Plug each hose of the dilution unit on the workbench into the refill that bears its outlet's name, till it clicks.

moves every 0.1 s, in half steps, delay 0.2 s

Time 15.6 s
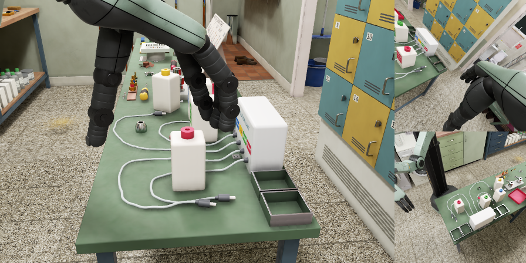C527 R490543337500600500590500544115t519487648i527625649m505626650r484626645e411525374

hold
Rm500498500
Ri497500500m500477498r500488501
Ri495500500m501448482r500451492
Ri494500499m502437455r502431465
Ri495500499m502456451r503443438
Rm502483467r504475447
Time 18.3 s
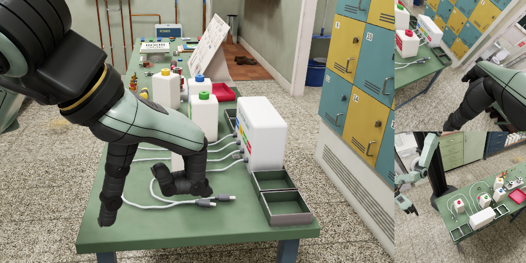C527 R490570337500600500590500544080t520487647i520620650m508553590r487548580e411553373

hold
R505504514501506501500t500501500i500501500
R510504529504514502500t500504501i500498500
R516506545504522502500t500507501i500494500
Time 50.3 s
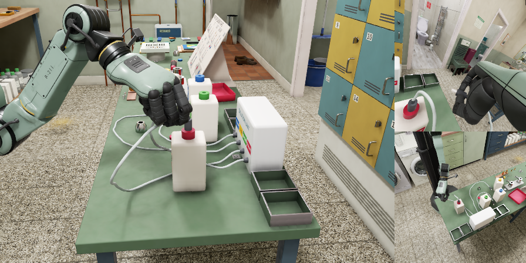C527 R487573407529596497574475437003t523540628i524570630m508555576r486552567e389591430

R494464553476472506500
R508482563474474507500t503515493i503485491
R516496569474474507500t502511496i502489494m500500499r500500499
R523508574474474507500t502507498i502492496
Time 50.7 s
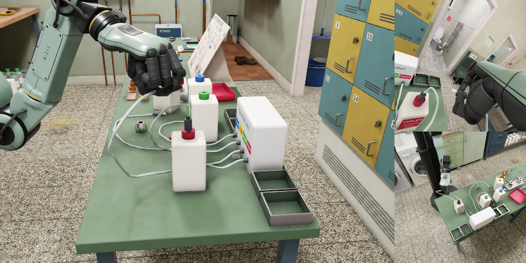C527 R484563417527595485586469460003t523540628i524570630m508555576r486552567e393589435

R525512577476476506500
R525514579476476506500
R526514578474474504500r500500501
R525514577474474504500t501509496i501491495m500500501
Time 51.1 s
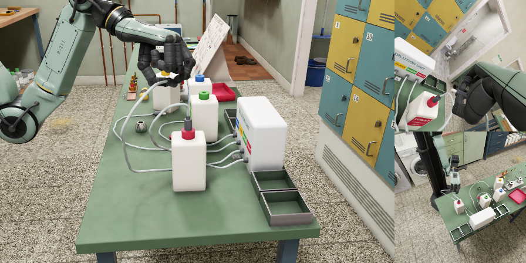C527 R489564433526592471593468483004t523539629i525570631m508555575r486552566e393588442

R525514577476476506500
R525514577476476506500i501492496
R525516577474474507500t501508497
R525516577474474507500t502510496i502491495
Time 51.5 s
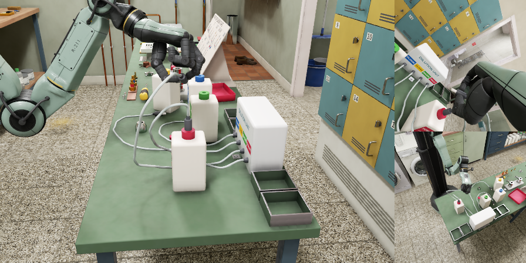C527 R495567450529586458596472507004t523539629i524570631m508555576r486552567e394587449

R524514578476474506500t502512495i502489494
R522516576474474504500t502514494i502487493
R524518575474476504500t502516493i503486492
R523520574478476506500t502517492i503484491
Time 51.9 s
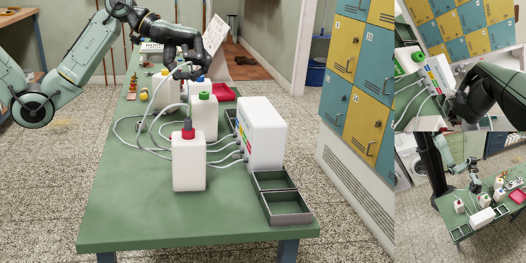C527 R501571467534578447593481531004t523539629i524570631m508555576r486552567e396585456

R520522571481478506500t502517491i503483489
R517524568483480505500
R516526563483482505500t504517491
R512522553486484505500
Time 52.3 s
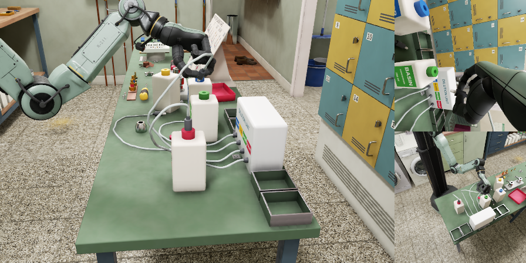C527 R506575483540569440587492549003t522540629i526570631m508555576r486552567e398582463

R509518540490488504500
R506510522
R500502506500496500500t502515493i503485491
R499500499t502513494i503486492
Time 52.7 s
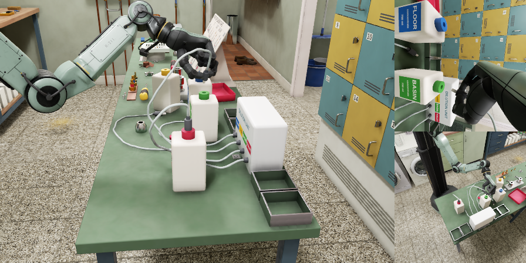C527 R509579494544564437582500558003t523540628i524570630m508555576r486552567e399580467

Rt502509497i502490495m500500499r500500499
Rt502507498i502492496
hold
Ri501492495
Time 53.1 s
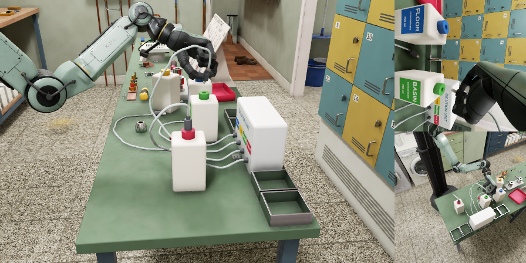C527 R509580494545564438581500559004t523540629i525570631m508555575r486552567e399580466

hold
hold
hold
hold
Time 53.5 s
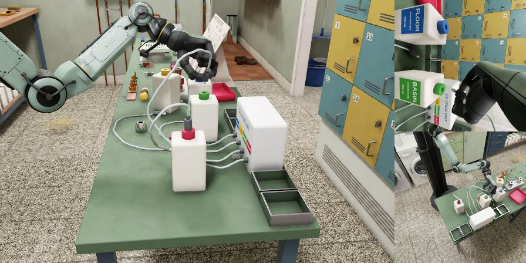C527 R509580494545564438581500559004t524539629i524570630m508555575r486552566e399580466

hold
hold
hold
R499502501495500497500
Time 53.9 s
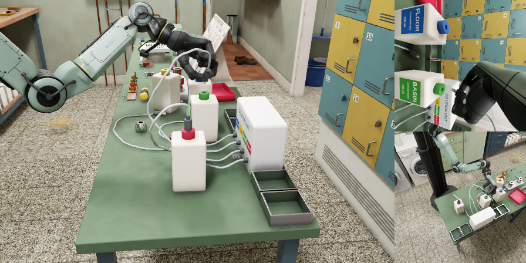C527 R509580494545564438581500559004t524539629i524570630m508555575r486552566e399580466

R499506501490500495500
R499508501488500495500
R499508501486500494500
R499510501486500494500
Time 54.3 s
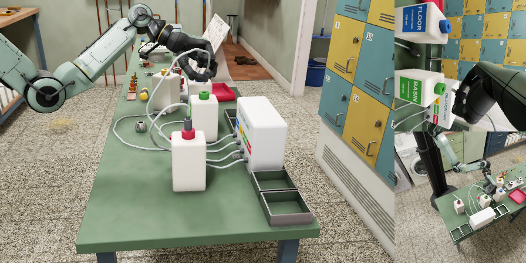C527 R509580494546560435581501559004t524539629i524570630m508555575r486552566e397581466

R499510501488500495500
R499510501488500495500
R499510501488500492500
R499510501486500494500
